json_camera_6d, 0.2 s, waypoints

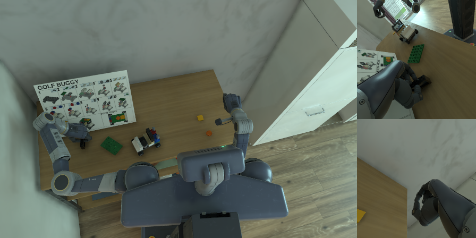R 240 -86 1339, -10 -4 99, -10 -99 -5, 0, tips 17 40 105, 20 51 107, 7 44 67, -10 42 60, -22 40 55. L -485 113 1305, -9 47 88, -99 8 -14, 5, tips 17 -31 106, 18 -60 108, 6 -43 74, -10 -40 66, -22 -39 59. Base. Camera 1268, 9 -47 -88
{"right": {"position": [0.240, -0.086, 1.339], "rotation": [-0.990, 0.101, -0.099, -0.097, -0.994, -0.048], "gripper": 0.000, "thumb": [0.017, 0.040, 0.105], "index": [0.020, 0.051, 0.107], "middle": [0.007, 0.044, 0.067], "ring": [-0.010, 0.042, 0.060], "little": [-0.022, 0.040, 0.055]}, "left": {"position": [-0.485, 0.113, 1.305], "rotation": [0.140, 0.880, -0.454, -0.986, 0.084, -0.141], "gripper": 0.005, "thumb": [0.017, -0.031, 0.106], "index": [0.018, -0.060, 0.108], "middle": [0.006, -0.043, 0.074], "ring": [-0.010, -0.040, 0.066], "little": [-0.022, -0.039, 0.059]}, "base": [0.000, 0.000, 0.000]}

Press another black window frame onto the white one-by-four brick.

{"right": {"position": [0.240, -0.087, 1.339], "rotation": [-0.990, 0.101, -0.099, -0.097, -0.994, -0.048], "gripper": 0.000, "thumb": [0.018, 0.041, 0.105], "index": [0.020, 0.050, 0.107], "middle": [0.007, 0.044, 0.067], "ring": [-0.010, 0.042, 0.060], "little": [-0.021, 0.040, 0.054]}, "left": {"position": [-0.485, 0.113, 1.306], "rotation": [0.140, 0.880, -0.454, -0.986, 0.084, -0.141], "gripper": 0.000, "thumb": [0.018, -0.038, 0.102], "index": [0.019, -0.053, 0.104], "middle": [0.006, -0.043, 0.071], "ring": [-0.010, -0.040, 0.063], "little": [-0.021, -0.039, 0.056]}, "base": [0.000, 0.000, 0.000]}
